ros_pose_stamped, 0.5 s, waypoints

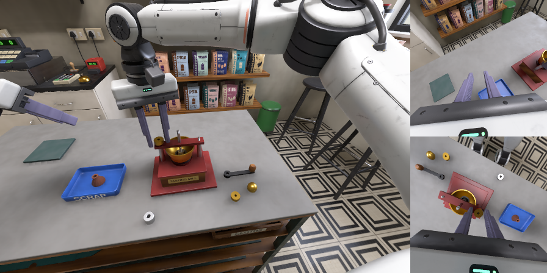R 511 -26 153, 0 0 -100, -8 100 0, 35. L 630 202 199, 51 -35 -79, -58 -82 0, 32. Base. Camera 150 -30 434, 73 -27 -63, -35 -94 0
right_pose: {position: {x: 0.5110, y: -0.0261, z: 0.1534}, orientation: {x: -0.042, y: 0.999, z: 0.000, w: 0.000}}
right_gripper: {position: 0.0347}
left_pose: {position: {x: 0.6304, y: 0.2021, z: 0.1990}, orientation: {x: 0.901, y: -0.286, z: 0.312, w: 0.097}}
left_gripper: {position: 0.0320}
base: {forward: 0.0000, left: 0.0000, turn_left: 0.000}

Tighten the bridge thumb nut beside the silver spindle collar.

right_pose: {position: {x: 0.5112, y: -0.0257, z: 0.1531}, orientation: {x: -0.586, y: 0.810, z: 0.001, w: 0.000}}
left_pose: {position: {x: 0.6302, y: 0.2022, z: 0.1993}, orientation: {x: 0.901, y: -0.286, z: 0.312, w: 0.097}}
base: {forward: -0.0001, left: 0.0000, turn_left: 0.000}
